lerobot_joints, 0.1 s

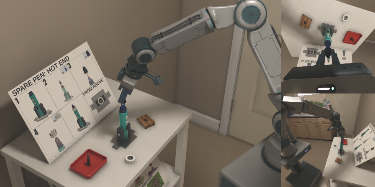R joints 2 33 50 96 -39 46 29, 553 323 204, 29 18 -94, -55 84 -1, 20. Torso joints 483. Camera -438 1085 1151, 61 -52 -60, -65 -76 0
{"j1.pos": 2.3, "j2.pos": 33.3, "j3.pos": 50.2, "j4.pos": 96.1, "j5.pos": -39.0, "j6.pos": 46.2, "j7.pos": 29.0, "grip.pos": 18, "t1.pos": 483.2}

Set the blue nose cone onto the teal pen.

{"j1.pos": 2.1, "j2.pos": 33.5, "j3.pos": 49.8, "j4.pos": 96.7, "j5.pos": -39.3, "j6.pos": 45.5, "j7.pos": 29.3, "grip.pos": 0, "t1.pos": 483.2}
